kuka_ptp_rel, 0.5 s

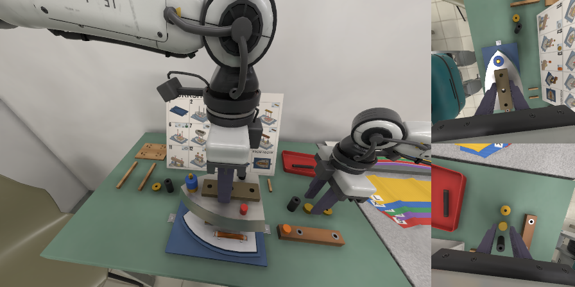R joints 98 58 -97 116 -86 88 -32, 406 -248 44, 0 0 -100, -100 -1 0, 38. L joints 131 16 -102 107 -52 80 -6, 332 13 184, 0 0 -100, 100 1 0, 36. Torso joints 264. Base. Camera 155 10 444, 77 9 -63, 12 -99 0

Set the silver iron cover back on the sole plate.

L: PTP_REL {A1 -1.37, A2 -0.04, A3 -1.17, A4 1.69, A5 -1.88, A6 -2.07, A7 0.99}
L: GRIP(25.5)
